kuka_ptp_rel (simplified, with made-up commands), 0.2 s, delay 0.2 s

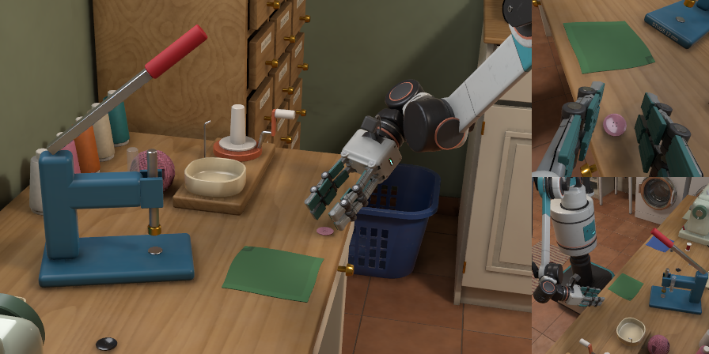R joints 59 74 135 53 111 75, 549 -486 45, 45 70 -56, 84 -55 0, 44. Torso joints 95. Camera 370 885 733, 19 -89 -42, -98 -22 2

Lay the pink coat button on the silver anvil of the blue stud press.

PTP_REL {A1 -0.08, A2 0.37, A3 0.12, A4 0.01, A5 -0.06, A6 0.05}
